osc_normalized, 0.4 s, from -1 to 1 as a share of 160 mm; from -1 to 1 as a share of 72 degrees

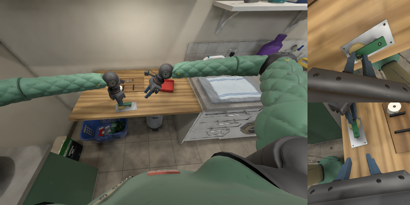R 635 -85 124, 6 59 -81, 99 -10 0, 40. L 656 107 58, 0 0 -100, -75 -66 0, 20. Base. Camera 139 -19 628, 62 -15 -77, -23 -97 0

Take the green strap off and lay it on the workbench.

[0.000, 0.000, 0.000, 0.000, 0.000, 0.000, 0.27, -0.003, -0.002, -0.004, -0.006, 0.001, -0.633, 0.64, 0.000, 0.000, 0.000]
